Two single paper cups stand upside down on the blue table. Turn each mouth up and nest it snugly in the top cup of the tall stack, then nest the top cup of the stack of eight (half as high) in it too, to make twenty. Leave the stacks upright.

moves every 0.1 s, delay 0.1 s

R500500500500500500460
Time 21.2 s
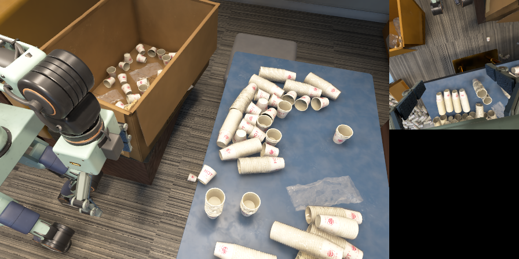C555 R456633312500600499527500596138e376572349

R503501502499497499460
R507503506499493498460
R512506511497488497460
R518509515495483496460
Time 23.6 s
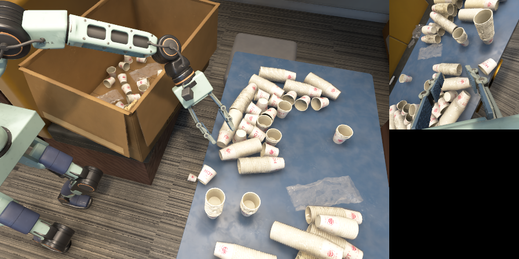C555 R521670369556570456420533450056e400589378

R524524530477482503500
R523523530479485502500
R521522529482488500500
R518519526486492499500
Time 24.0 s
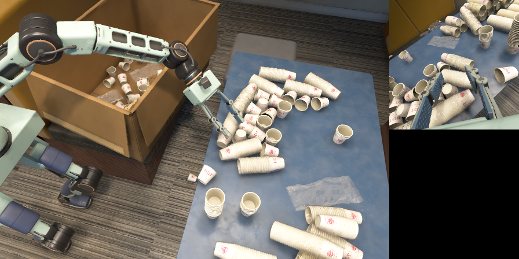C555 R531680383565558451435508424056e408603389

R514515520491496498500
R509511514496498497500
R505506508498499497500
hold
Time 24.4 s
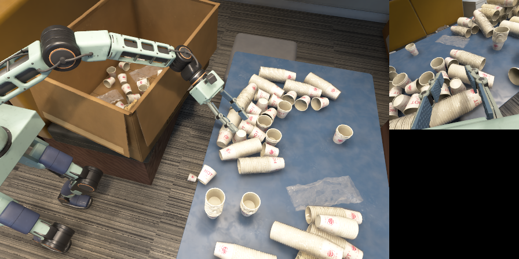C555 R536686390569550448440499420056e412616398

R501500500
R500500500
R500500500500500500488
R501503500
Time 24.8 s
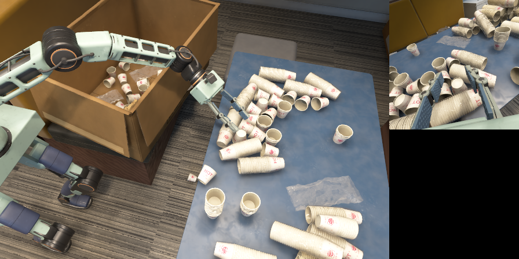C555 R537686391569550448440500420056e412618398

R502508499
R504516498
R506521497
R505523498
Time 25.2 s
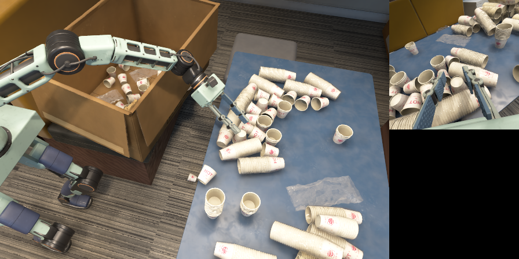C555 R538691390569550448440500420044e413620399

R504519498
R502513499
R501509499
R501504500
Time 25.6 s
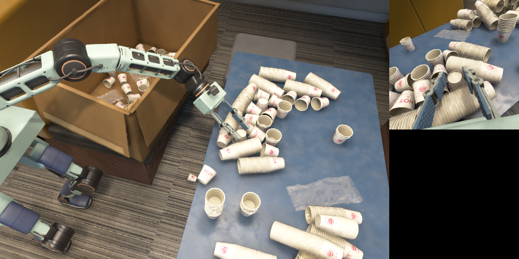C555 R539699389569550447440500420044e415627399

hold
hold
R499500500500500500488
hold
R500500500
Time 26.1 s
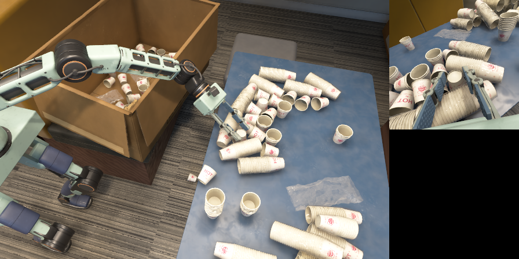C555 R539699389569550447440500420044e415628399

hold
hold
hold
hold
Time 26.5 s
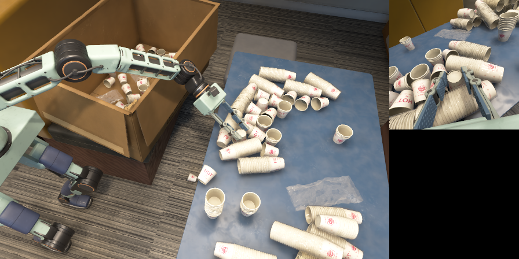C555 R539699389569549447440500420038e415628399

hold
hold
hold
R501499501
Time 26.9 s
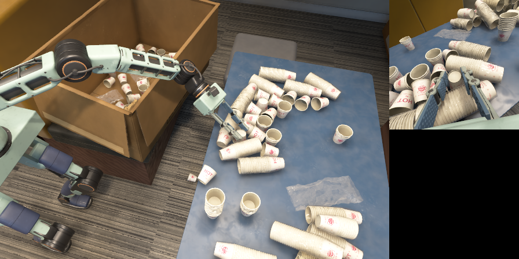C555 R539699389569549447440500420034e415628399

R502497501
R503492501
R504487502
R503480502
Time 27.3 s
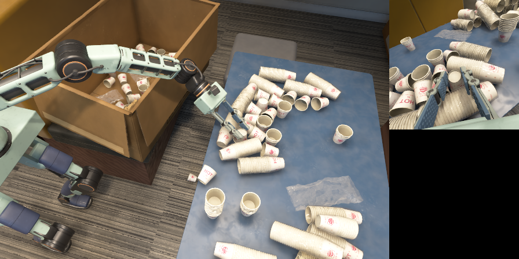C555 R540698390569549447440500420034e415628399

R500474500
R497466494501500501500
R493462488502501502500
R487460480502502503500
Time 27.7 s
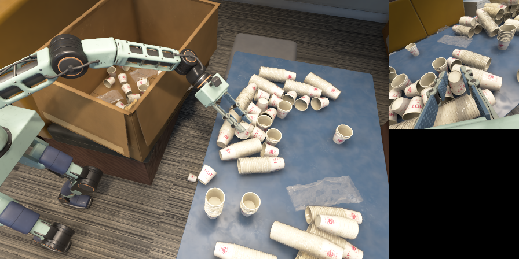C555 R540687389569550448440500420034e414621397

R482462473503502504500
R478468465504502505500
R475475460505503506500
R473483457505504507500
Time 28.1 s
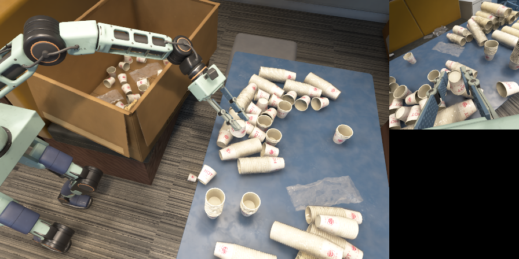C555 R533671378565556449438500422034e408603389

R472490456506504508500
R471492454506504508500
R473493457506504507500
R480495468504503506500
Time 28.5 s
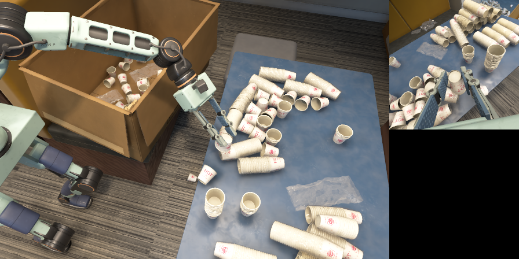C555 R520665359556566451434500425034e400588376

R488497480503502504500
R494499491
hold
R500500500
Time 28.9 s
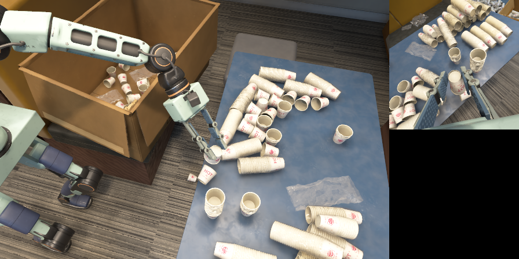C555 R514663349551572453432501427034e396584370

hold
R500499499
R498497493501500502500
R496494483503500504500
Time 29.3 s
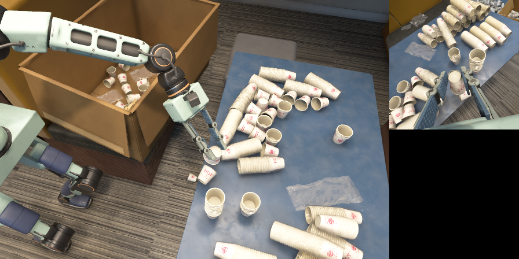C555 R514663349551572453432500427034e396584370

R492490470506500507500
R488488460509500509500
R485490453510500511500
R484494451510500512500
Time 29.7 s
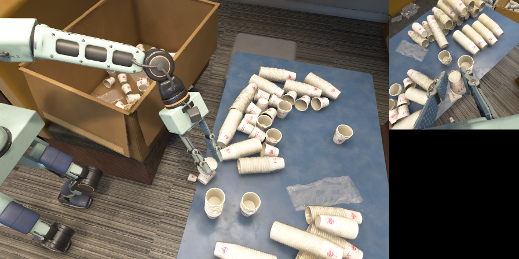C555 R509658334542582460431500427034e394582360

R485503451511500512500
R484511451511500512500
R485525457511500512500
R486537464510500512500
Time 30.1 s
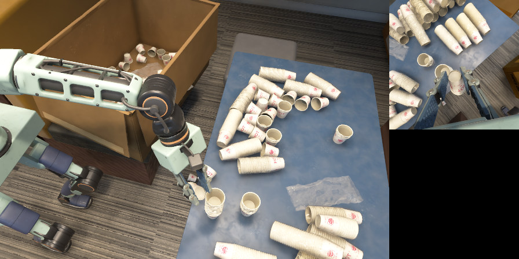C555 R502661313527593475431500427034e395587345

R489544471509500511500
R491546475508500509500
R493545482507500508500
R495542489506500506500
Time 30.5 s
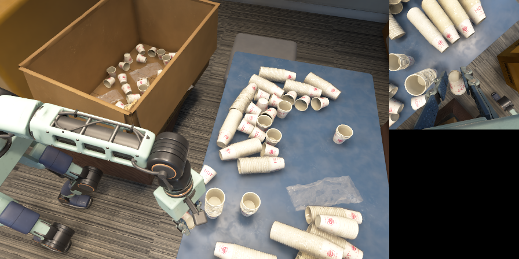C555 R496680301512599489431500427034e402602333

R499536495504500504500
R502529497502500503500
R504520498501500502500
R504514497
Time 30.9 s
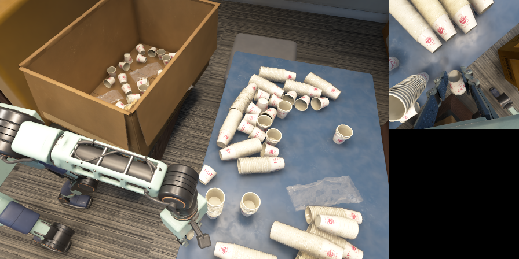C555 R496694299506600495432500427034e408615329

R505508495
R506506494499500499500
R507505494498499498500
R507503494498499498500
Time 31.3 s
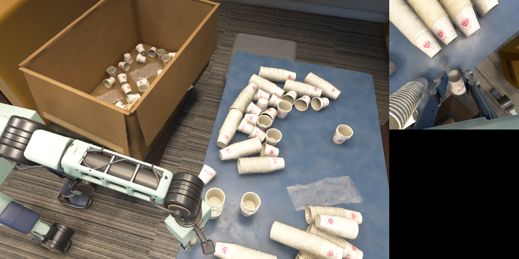C555 R498698296506600494431500427034e411622329

R508504494498500498500
R508505494498501497500
R507506494498500497500
R506507494498500498500
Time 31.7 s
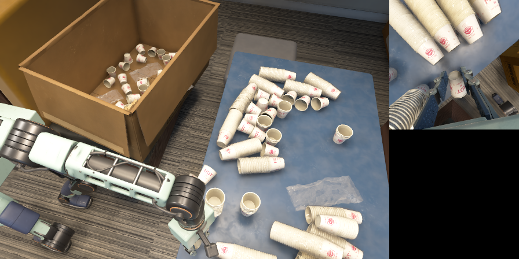C555 R501700294510599491431500427034e412625329

R507509494498500498500
R506508496498500498500
R503507497
R502506498499500499516
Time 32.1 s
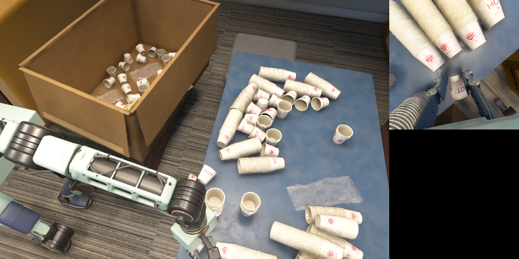C555 R504703292512599489432500427033e413627329

hold
hold
hold
hold
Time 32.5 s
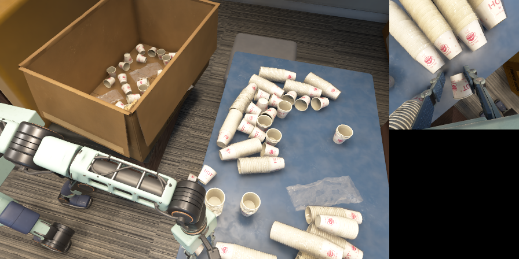C555 R504704291513598488432500427049e413627329

hold
hold
hold
hold
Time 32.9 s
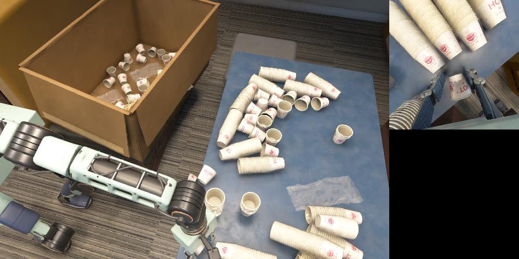C555 R504704291513598488432500427049e413627329

hold
hold
hold
hold
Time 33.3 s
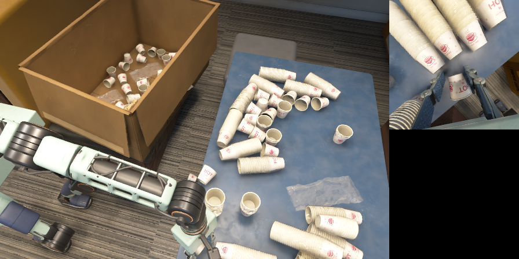C555 R504704291513598488432500427049e413627329

hold
hold
hold
hold
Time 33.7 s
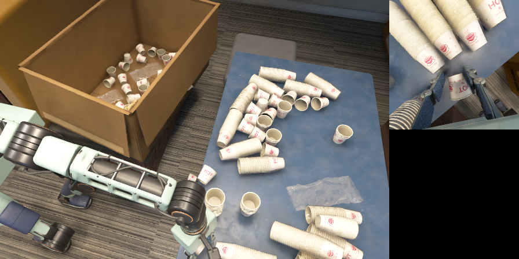C555 R504704291513598488432500427049e413627329

hold
R499493501
R497484503
R493473506499501498500
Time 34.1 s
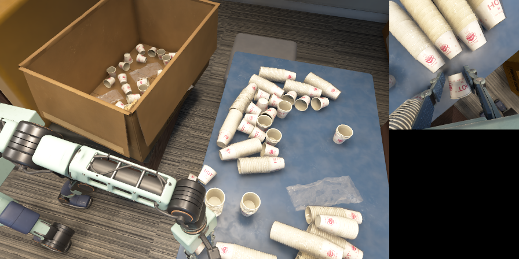C555 R504702292513598488432500427050e412626329

R490468508499504497519
R488471508499513495500
R490480507501523493500
R492487507503532491500
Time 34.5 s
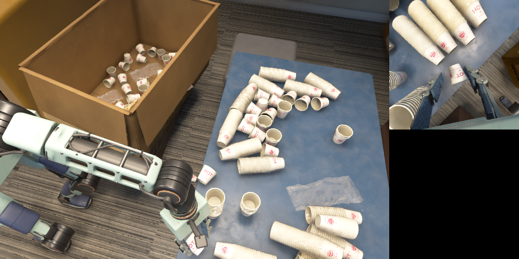C555 R500690295517597484423504437062e406609330

R493491505505538490500e488476508
R495495504506541489500
R496498502506541488500
R497500503507540488500
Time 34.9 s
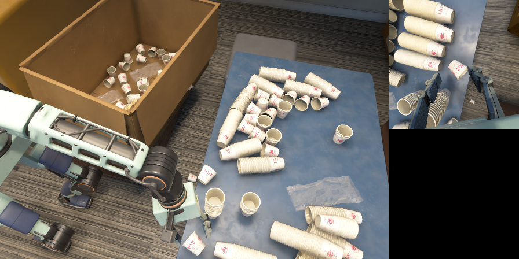C555 R497687297523595480403521489068e400598334

R497500503508540487500
R498500502508540487500
R498499501509540486500
R498500501510540486500
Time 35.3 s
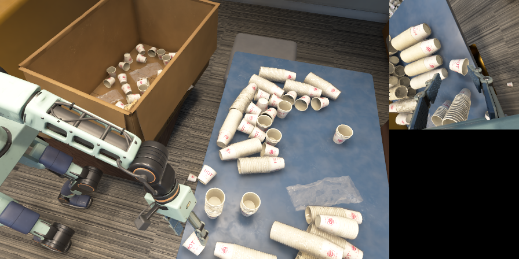C555 R497687298528593475421537548068e398592341

R498500501510539485500
R498500503510539484500
R497500502511539484500
R496503502512538484500
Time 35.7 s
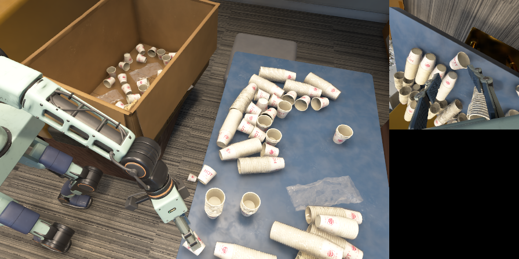C555 R496687299534589470472540587068e397588348

R496507502513537483500
R495512503513537483500
R495516502513536483500
R496517503512533484500
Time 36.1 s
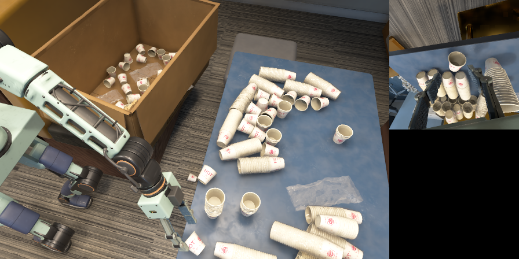C555 R494691300539586467532521592068e397586356

R495516502511528485500
R496512502507517490500
R497508500503508495500
R499505500501503498500
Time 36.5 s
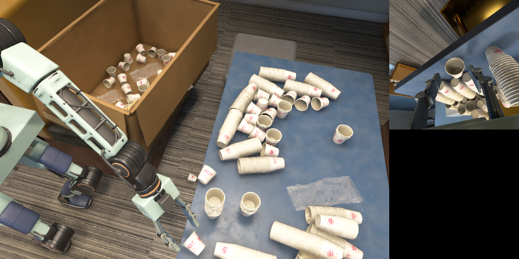C555 R492697301543582464564501577068e400588363

hold
hold
R500500501
hold
R501503501
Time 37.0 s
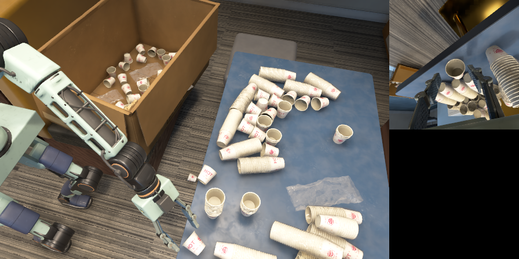C555 R492698301544582463565500576069e400588364

R502508501500500500493
R502513502
R502514501
R501511501
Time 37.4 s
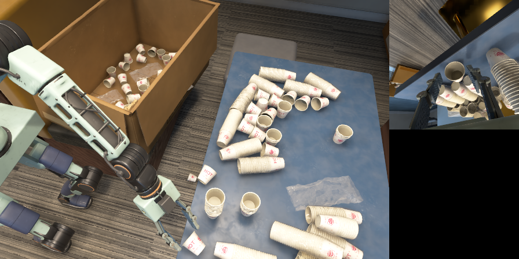C555 R492701302544582463565500576062e402590364

R500507500
hold
hold
R500500500500500500491
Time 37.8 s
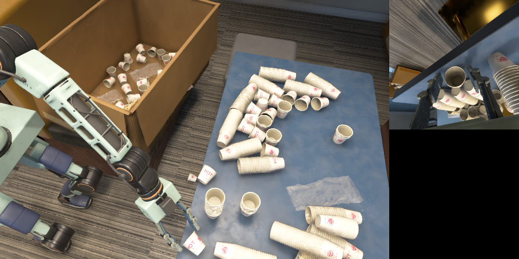C555 R493704302544582463565500576062e403592364

hold
hold
hold
R500500500500500500497
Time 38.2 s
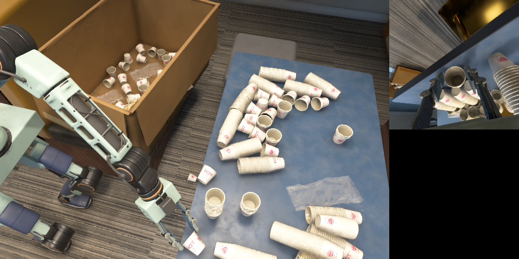C555 R493704302544582463565500576053e403592364

hold
R500500500500500500490
hold
R500500500500500500505
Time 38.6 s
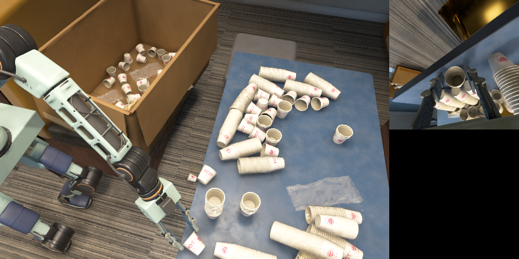C555 R493704302544582463565500576050e403592364

hold
hold
R500500500500500500497
hold
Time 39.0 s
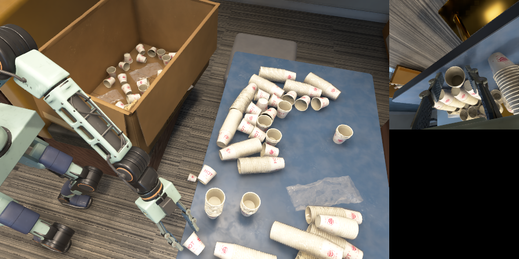C555 R493704302544582463565500576055e403592364

hold
hold
hold
hold
hold
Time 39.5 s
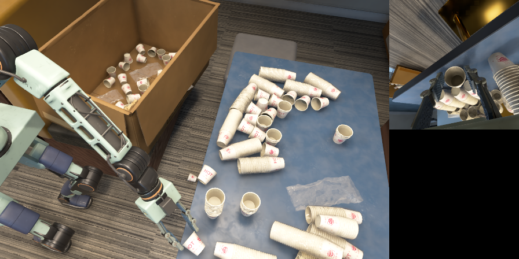C555 R493704302544582463565500576052e403592364

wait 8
R500496500
R500490500499500500500
R500482500497497502500
R500477500495492503500
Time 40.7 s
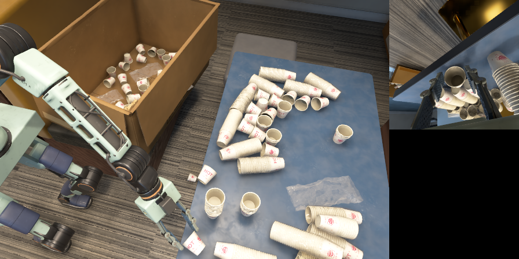C555 R493702302544582463565500576052e402591364

R500474499491485506500
R500474498487478509500
R501473499484472512500
R501472498481469514500
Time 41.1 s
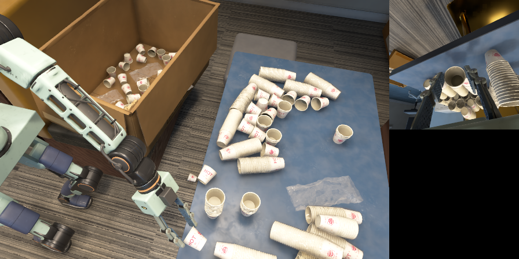C555 R493692302545581462546516587052e397585364

R503472497480468514500
R504475498480469514500
R503476497480469514500
R503478499480469515500
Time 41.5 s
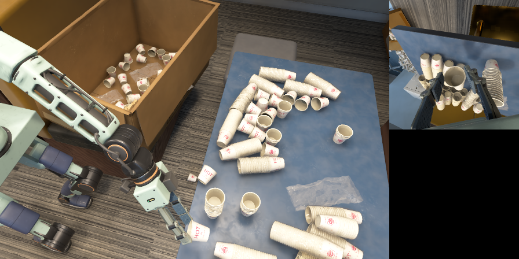C555 R494680301546579460497547588052e392580361

R502481499480469515500
R504482501480469515500
R504483503480469515500
R504484505479469515500
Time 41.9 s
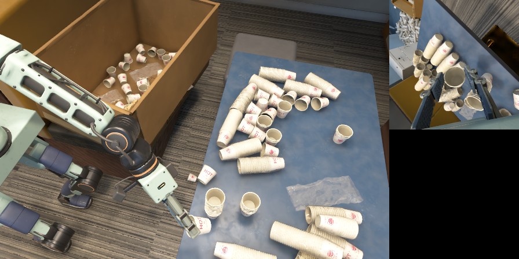C555 R495671300547578458448563558052e388578357

R505485507479470515500
R506486509479470516500
R505487508479470516500
R505488509479471516500
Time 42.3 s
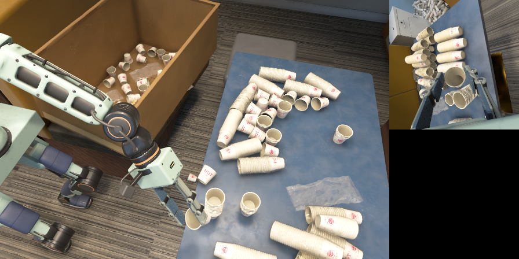C555 R497664303548575456418556506052e385576356

R505491509479471516500
R505494509478471516500
R504495508480472516500
R504496510482475515500
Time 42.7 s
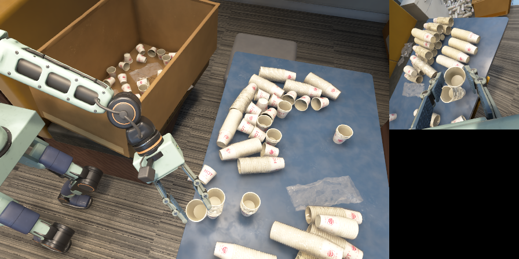C555 R499660307550573453416528455052e384575355

R504497507486481511500
R503499505490487507500
R501500502495494503500
R500500501
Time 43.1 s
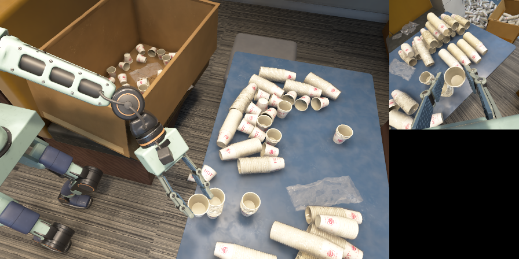C555 R501658310551572452431500427052e384575355

R500500500500500500500
R500500500
R501500501
R505500505
R510501510
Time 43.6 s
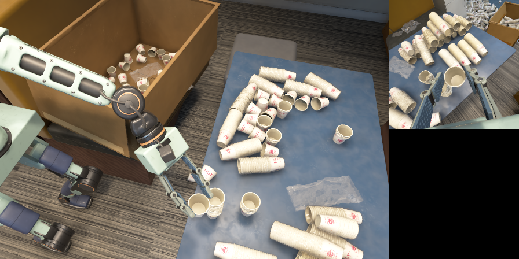C555 R501658310551572452432500427052e384575355

R519503518
R524505524
R521511521
R515516514
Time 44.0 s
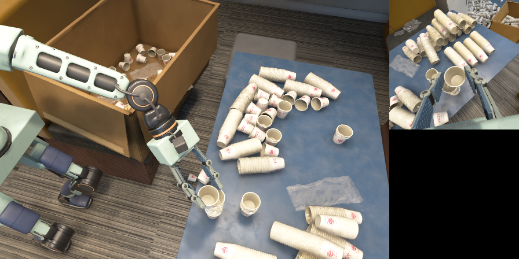C555 R509660317551572452432500427052e390580357

R508522506
R502524502
R500522500
R500518500
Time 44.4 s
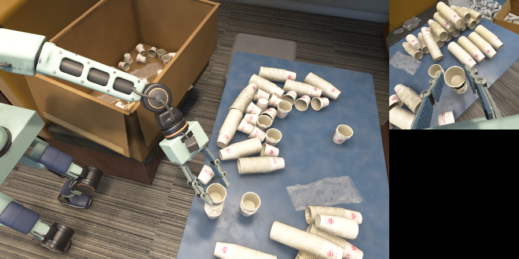C555 R513668321551572452431500427052e396584359

R500512500
R499506500500500500513
hold
hold
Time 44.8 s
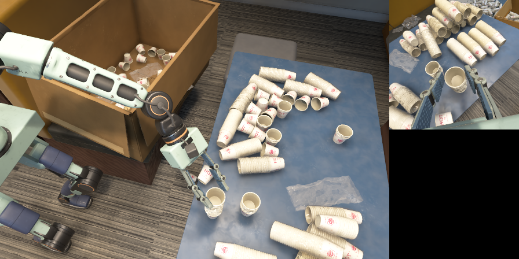C555 R513674321551572452432500427054e398586360

hold
R500500500
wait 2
R500495500
R501490501500499499500
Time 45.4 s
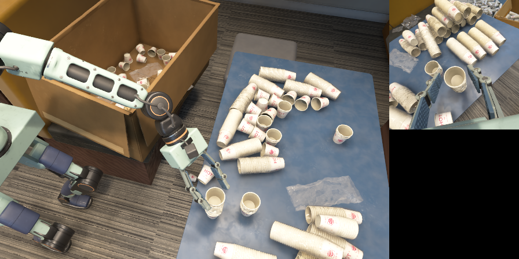C555 R513674321551572452432500427066e398586360

R502485504500497499500
R504483510499495498491
R510488522499492496500
R515497534498490495500
